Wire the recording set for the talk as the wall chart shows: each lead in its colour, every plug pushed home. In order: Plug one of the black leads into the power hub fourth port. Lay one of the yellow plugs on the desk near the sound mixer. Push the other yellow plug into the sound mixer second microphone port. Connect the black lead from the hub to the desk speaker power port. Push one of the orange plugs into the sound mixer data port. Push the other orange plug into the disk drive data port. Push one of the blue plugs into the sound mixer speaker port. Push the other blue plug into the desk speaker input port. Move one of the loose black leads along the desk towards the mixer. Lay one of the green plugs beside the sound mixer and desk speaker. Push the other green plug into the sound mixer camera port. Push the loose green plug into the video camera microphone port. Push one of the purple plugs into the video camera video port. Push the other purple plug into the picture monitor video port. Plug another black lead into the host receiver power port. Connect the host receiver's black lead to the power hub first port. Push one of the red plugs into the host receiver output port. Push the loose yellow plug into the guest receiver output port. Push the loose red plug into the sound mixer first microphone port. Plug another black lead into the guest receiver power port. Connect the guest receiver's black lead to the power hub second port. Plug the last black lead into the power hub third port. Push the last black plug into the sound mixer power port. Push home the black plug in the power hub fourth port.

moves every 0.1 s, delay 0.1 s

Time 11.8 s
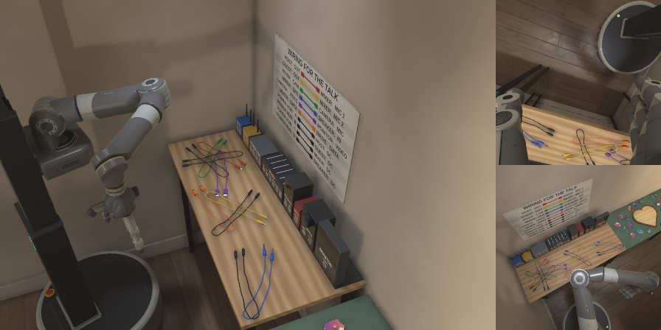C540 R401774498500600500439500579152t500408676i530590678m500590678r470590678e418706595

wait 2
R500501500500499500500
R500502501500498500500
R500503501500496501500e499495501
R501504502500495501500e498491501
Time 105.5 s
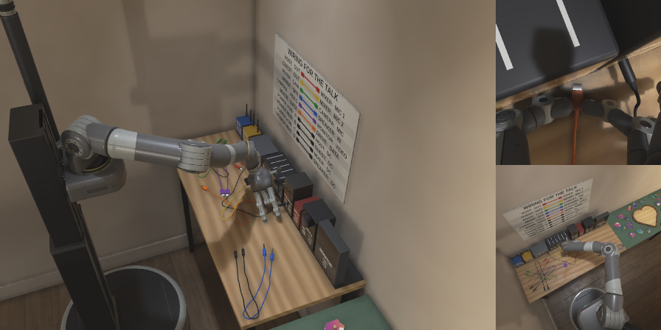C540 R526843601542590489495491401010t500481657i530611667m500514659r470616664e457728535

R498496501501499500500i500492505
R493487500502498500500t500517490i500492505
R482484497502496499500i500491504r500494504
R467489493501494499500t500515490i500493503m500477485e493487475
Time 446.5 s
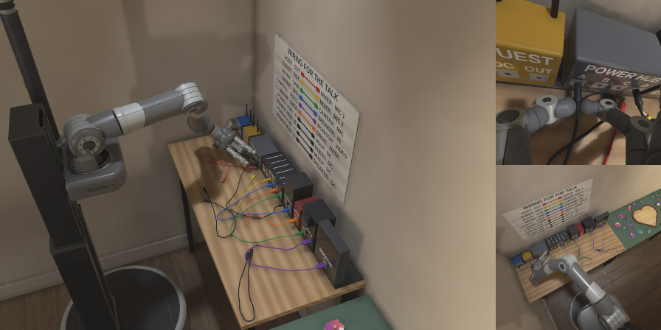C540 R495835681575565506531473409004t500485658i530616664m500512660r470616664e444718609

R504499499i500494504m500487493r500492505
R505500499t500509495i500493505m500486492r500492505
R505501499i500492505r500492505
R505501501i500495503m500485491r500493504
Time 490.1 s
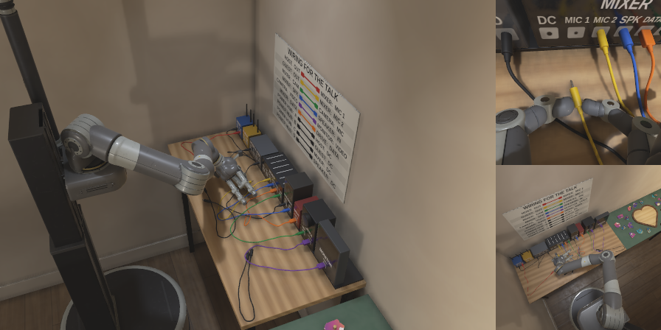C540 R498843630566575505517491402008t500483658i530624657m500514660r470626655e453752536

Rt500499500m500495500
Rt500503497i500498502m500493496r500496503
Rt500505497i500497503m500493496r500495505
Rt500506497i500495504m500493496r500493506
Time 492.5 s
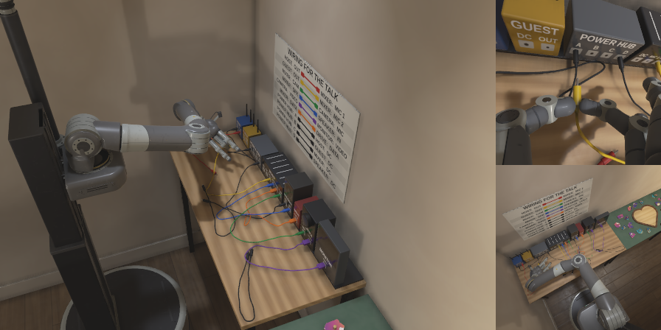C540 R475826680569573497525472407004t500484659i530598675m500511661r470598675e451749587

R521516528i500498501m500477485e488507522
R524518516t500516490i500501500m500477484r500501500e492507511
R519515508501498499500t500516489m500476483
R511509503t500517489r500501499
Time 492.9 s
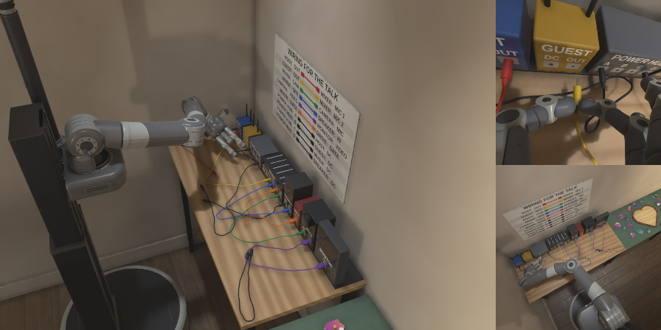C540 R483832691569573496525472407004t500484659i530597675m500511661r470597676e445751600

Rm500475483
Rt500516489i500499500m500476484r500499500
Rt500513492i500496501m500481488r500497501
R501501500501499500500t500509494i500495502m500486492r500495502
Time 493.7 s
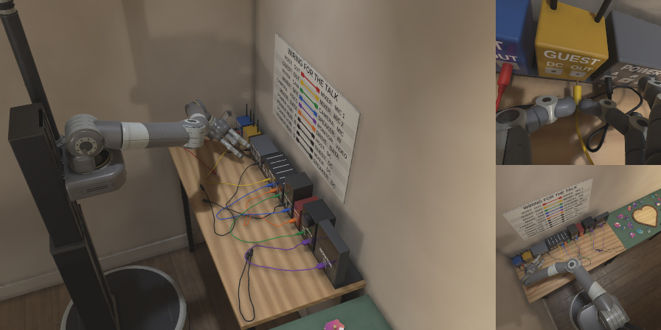C540 R487834693569572503532473409004t500484659i530594677m500511661r470593677e446751598

R505500503i500499500m500484491
R506500503t500510494m500486492
R504499501i500501500
R503499500t500511494m500485491
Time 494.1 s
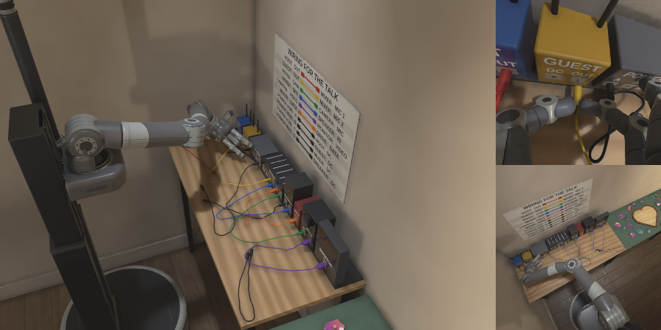C540 R489835694569572503532473409004t500484659i530594676m500511661r470594677e445751598

Rt500512492m500482489r500501500
Rt500514491m500480487
R503499500500500500500t500516489i500500499m500476484
R504499500500504500500t500518488m500474482
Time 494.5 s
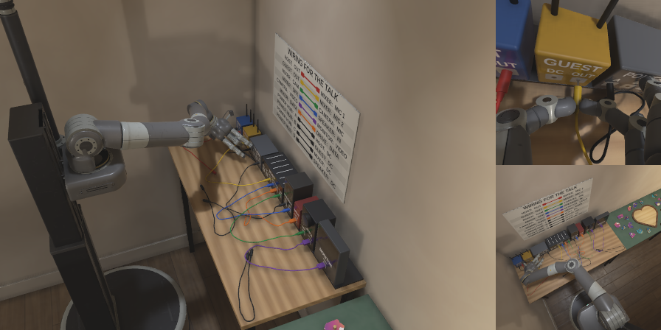C540 R489835694569572503532473409004t500484659i530594677m500511661r470595676e445751599

R506499501500507500500m500473481
R507499500500505500500i500501500
R508499498m500472480
R508498497500501499500
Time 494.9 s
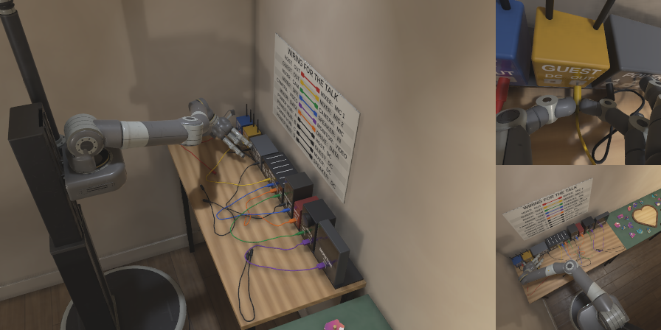C540 R490835694569572499526473407004t500484659i530595676m500511661r470595677e444751602

R509499497
R508501499
hold
R508500500
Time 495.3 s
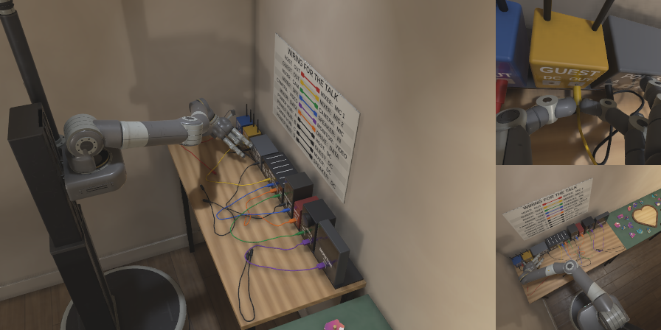C540 R491835694569572499526473407004t500485658i530595676m500512662r470595677e443751602

R508499501
R509498500
R510498499500501500500
R511499498500502500500
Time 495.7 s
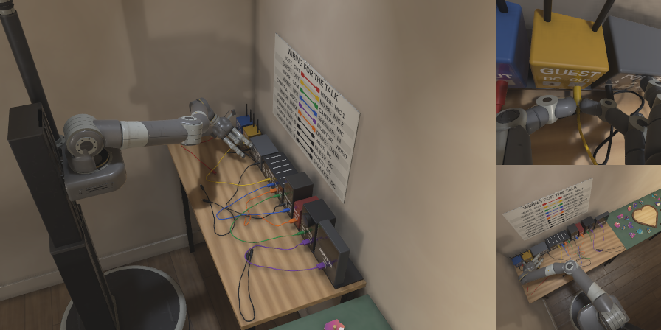C540 R491834694569572498525473407004t500485658i530595676m500512662r470595677e443751603

R511500498500502499500
R511500499499502499500e496504504
R510500500499503500500
R507499500
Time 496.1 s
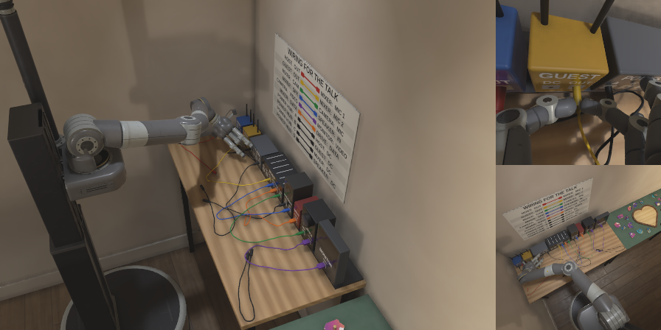C540 R492835695569572495521473406004t500485658i530595676m500512662r470595677e442752605

R505499500
R504499499
hold
hold
R502500499501500500500
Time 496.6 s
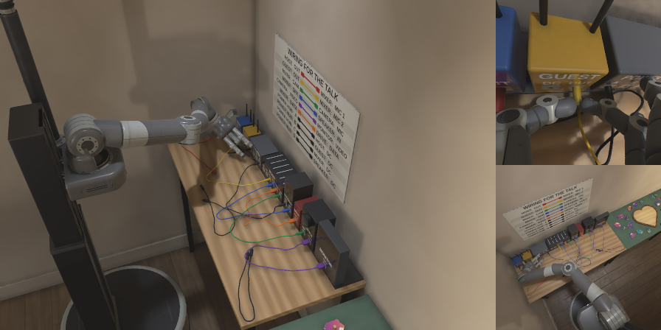C540 R492835695569572494521473406004t500485658i530595676m500512662r470595677e441752605

R501500499
R500500499t500513492i500506497m500479485r500508496
Rt500503497i500518490m500494493r500520488
Rt500495500i500521487m500505498r500521487
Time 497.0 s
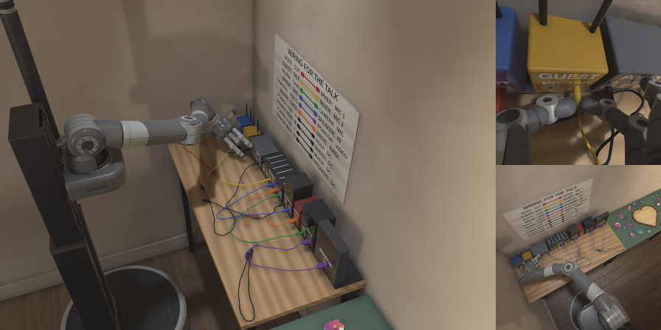C540 R492834695569572495521473406004t500485658i530596676m500512662r470596676e441752605

Rt500494500i500519488m500507498r500516489
Rt500494500i500515489m500507500r500513490
Rt500497500m500504500r500509493
Rm500501500r500506495
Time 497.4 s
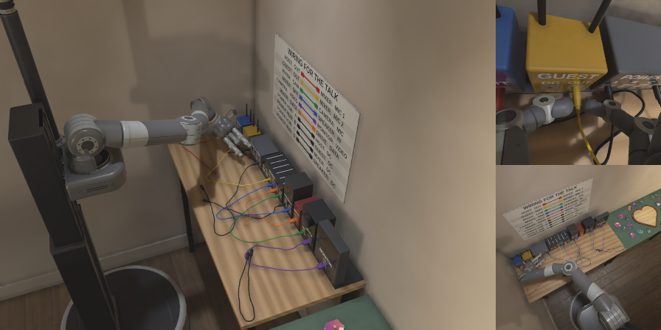C540 R492835694569572495521474406014t500480658i530620661m500517660r470619662e442752605

hold
Ri500502498
Rt500501500
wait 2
R496491496500501500500i500503497
R492483492500504500500
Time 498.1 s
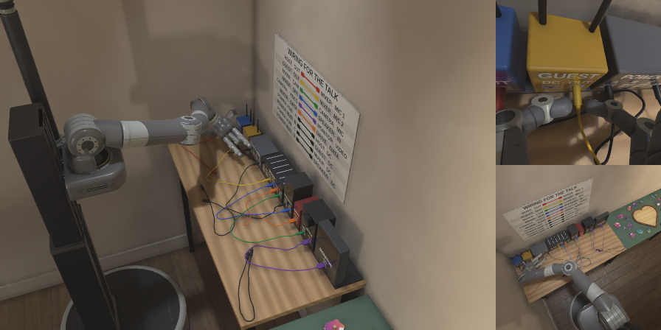C540 R492835695569572495521474406016t500480658i530623659m500519660r470625657e441752605

R487482487501508499500
R481486483502513500500t500499500
R479491480502516500500e500503499
R479494478501516499500e499504499
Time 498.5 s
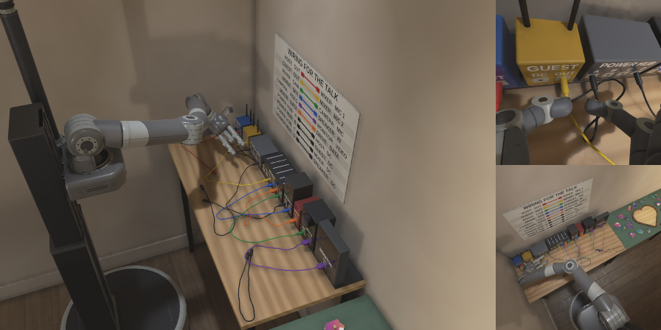C540 R486828689568572489510476403016t500480658i530622659m500519660r470625657e444750602

R479497477501516499500e498505502
R481498478501517499500
R481500478501517499500
R482501478501516499500
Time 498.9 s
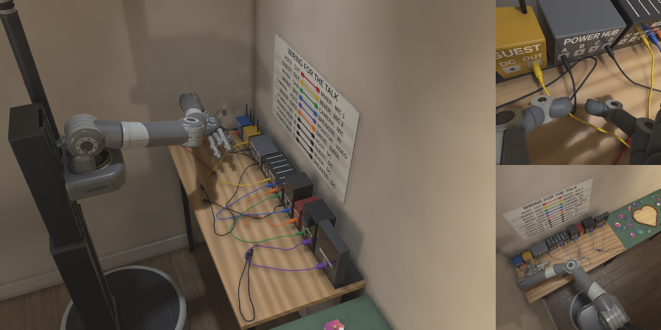C540 R477826679565572475486479403016t500479658i530622659m500519660r470625657e444751601

R482503477501516498500
R482505476501517498500
R481506475501518499500e501484507
R482507473501520498500e501480508
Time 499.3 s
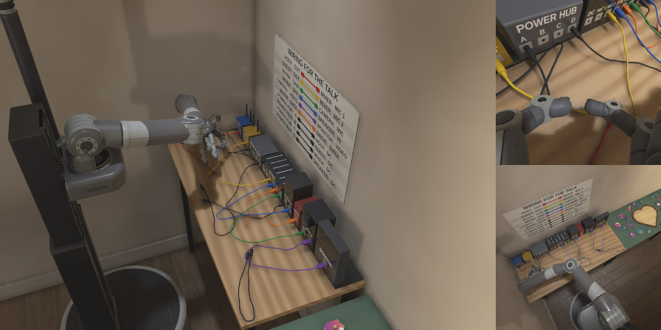C540 R467828667558571461460484410016t500479658i530622659m500519660r470625657e445746602

R482511471501521498500
R483514471501520498500
R489517475501516499500
R495518481500510500500e500509497
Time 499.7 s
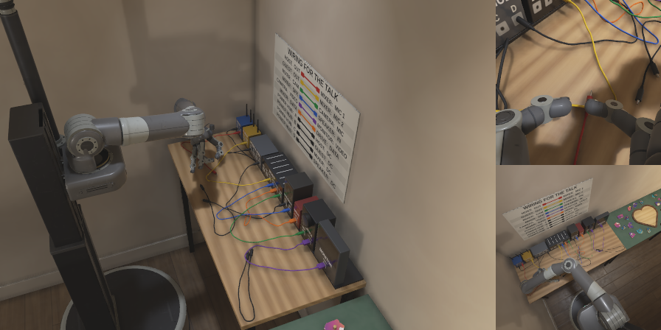C540 R460833654548571448436488424016t500479658i530622659m500519660r470625657e446742603

R498511490500505500500
R499503497500502500500
hold
hold
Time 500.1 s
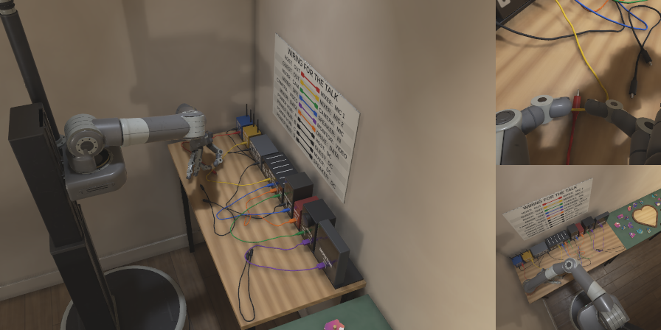C540 R459837651544571445430488429016t500479658i530622659m500519660r470625657e446744602

R504503495
R507506490499500500500
R507508490
R505509493
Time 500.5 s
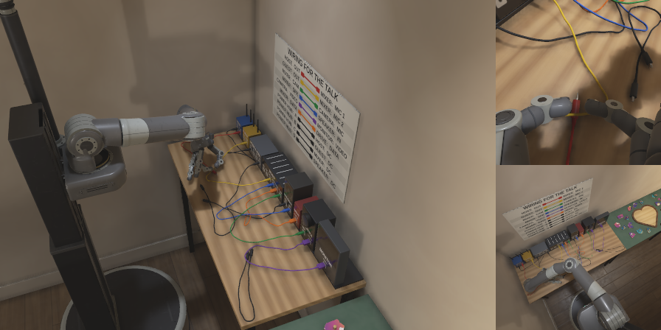C540 R460838648544570444430488429016t500479658i530622659m500519660r470625657e446744601

R503510496e500509494
R501508500e498510498
R496505504
R493502508
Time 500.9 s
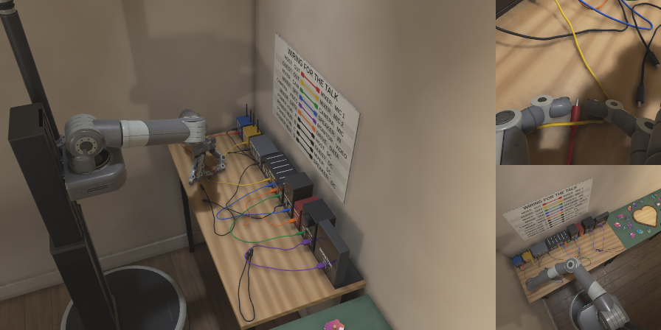C540 R462842647544570444430487429016t500479658i530622659m500519660r470625657e446748599

R491500509
R491500509
R493500508
R495500506
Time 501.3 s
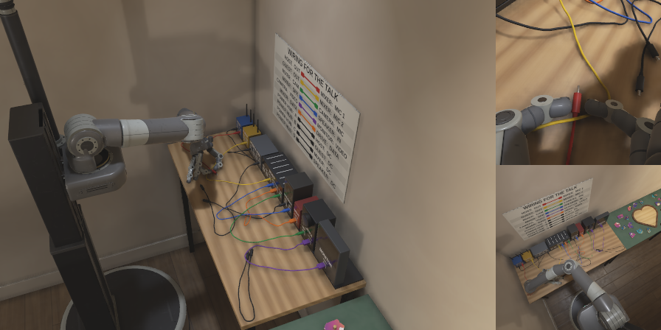C540 R458843650544570444430488429016t500479658i530622659m500519660r470625657e444748603

hold
R501501499
Re500505498
hold
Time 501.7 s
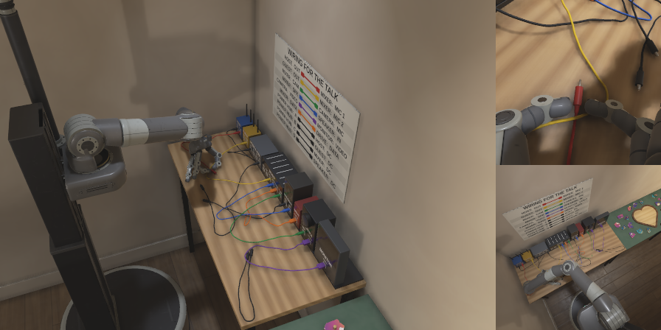C540 R457843652544570444430488429016t500479657i530622659m500519660r470625657e443748605

Rt500499501
hold
R500501500
R500502500
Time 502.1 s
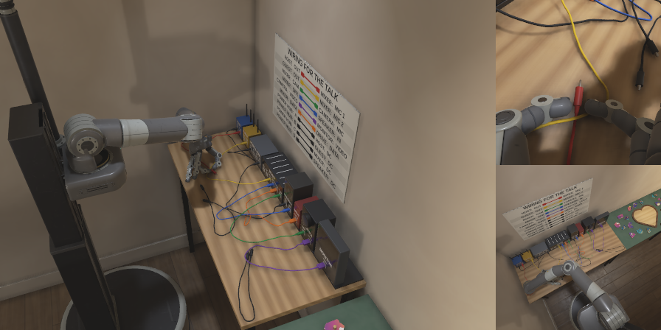C540 R457843652545570444430488429016t500479657i530622659m500519660r470625657e443749604

hold
hold
Rt500503501i500502498m500496500
Rt500504501m500495500
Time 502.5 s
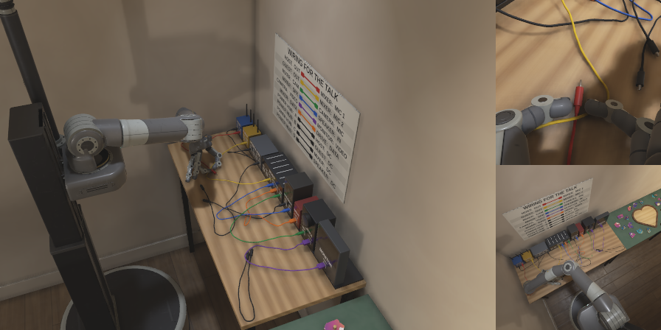C540 R458843652545570444430488429016t500480657i530622659m500518660r470625657e443749604

hold
Rt500504500m500495500
R499502499t500503500m500495500
Rt500503500m500495500
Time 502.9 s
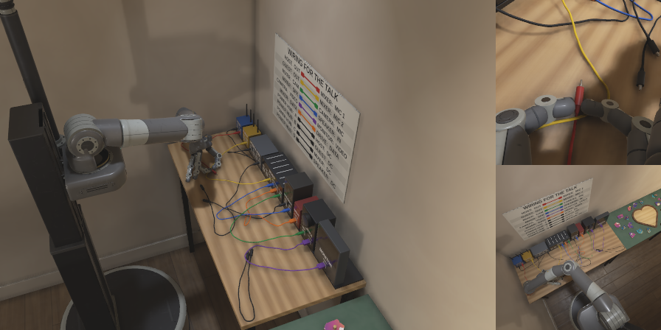C540 R458843652545570444430488429006t500484658i530621660m500513660r470625657e443749604

Rt500499500m500499500
Rt500506497i500501499m500489494r500496503
Rt500512493i500498502m500480487r500493506
Rt500517490i500494505m500474482r500493506
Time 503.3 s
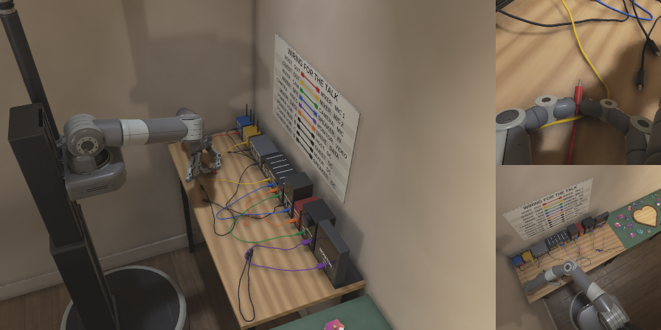C540 R457843652545570444430488429005t500484658i530620661m500512660r470623658e443749604

Ri500492506m500474481r500492506
Rt500517489i500492506m500473481r500492506
Ri500494504r500492506
Rt500517489i500494504r500492506
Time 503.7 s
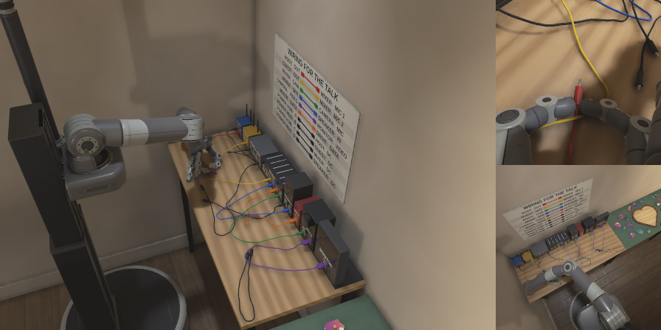C540 R457843652544570444431487429004t500484658i530612667m500512661r470620660e443749604

Ri500494504
R500500499i500494504
R503491498
R509480495501499499500t500518489i500498501r500492506
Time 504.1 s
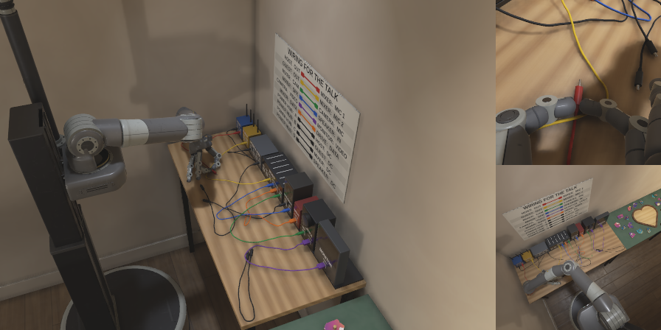C540 R457842652544570444431486429004t500484658i530605672m500512661r470617663e443749604

R519473489500491500500t500517489m500474482r500492505e517484476
R527473484498482502500t500513492i500498501m500479487r500492505e520491464
R531480482497478502500t500510494i500496502m500484490r500492505e519498456
R530487483497478501500t500512493m500481488r500492505e515506454
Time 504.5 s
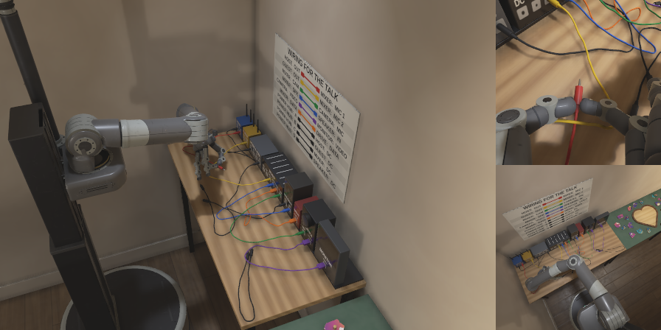C540 R469830646554570454449484415004t500485659i530602673m500512661r470606670e452743589

R526493486497480501500t500513492m500479486r500492504e510511457
R524495487497481501500t500515491m500476484r500491504e507511459
R522497488498483500500t500516489i500499500m500474482r500493503e504512462
R520499489498484500500t500518488m500472480e503508464
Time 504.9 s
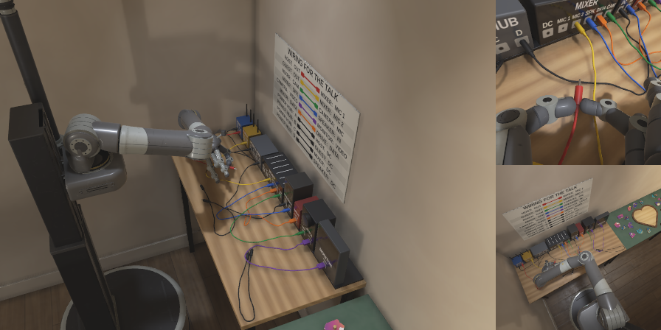C540 R479828641563570467473480406004t500485659i530600675m500512661r470597675e455746575

R520500491498485500500i500498500e502505468
R520501491498485500500i500497501e501503470
R520501491498485499500i500496502e501499469
R521502490499485499500
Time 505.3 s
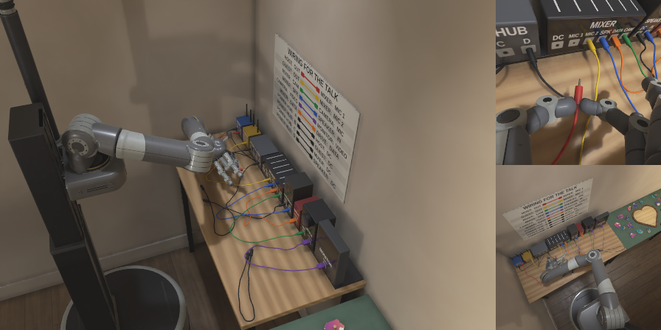C540 R489828637570569482498476403004t500485659i530596676m500512661r470594676e456749557

R522504490498484500500
R524505491498484500500
R524506493499485500500e500489475
R523508495499487500500e500491481
